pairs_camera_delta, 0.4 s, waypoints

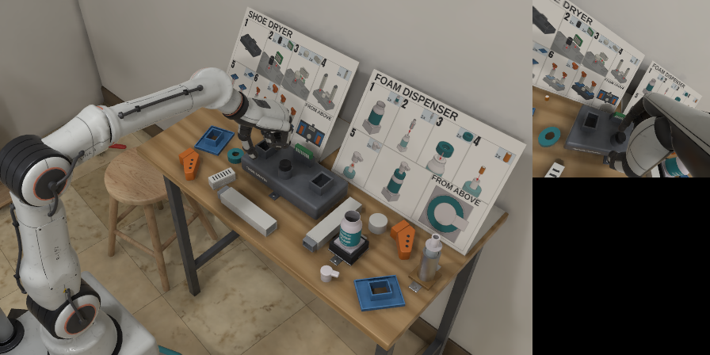R 0 -74 1493, 4 69 72, 89 -35 29, 28, tips 21 33 176, 22 101 178, 9 62 101, -14 58 91, -30 56 81. Base. Camera 1966, -3 -69 -72

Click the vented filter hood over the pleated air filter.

position x=-89 y=+13 z=+27 rotation rx=-0.2 ry=-2.6 rz=-2.2 grip=+26 thumb thumb_x=+0 thumb_y=-18 thumb_z=+0 index index_x=+0 index_y=+17 index_z=+0 middle middle_x=+0 middle_y=+0 middle_z=+4 ring ring_x=+0 ring_y=-1 ring_z=+2 little little_x=+0 little_y=+0 little_z=+3 | base forward=+0 left=+0 turn_left=+0.0
